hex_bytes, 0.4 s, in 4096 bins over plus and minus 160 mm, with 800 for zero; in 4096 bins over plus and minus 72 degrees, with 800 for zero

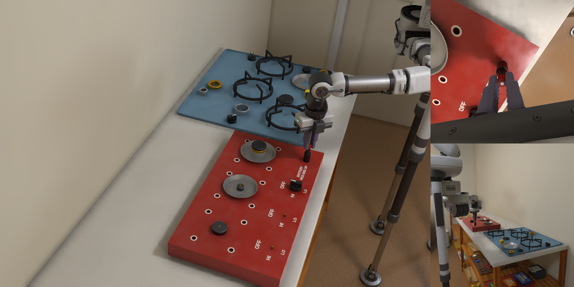R 340 1037 1316, 0 100 0, 95 0 32, 13. Base. Camera 1164, 2 62 78, 100 -4 0

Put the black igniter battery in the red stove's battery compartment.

8007FE87E800800800EB4800800800
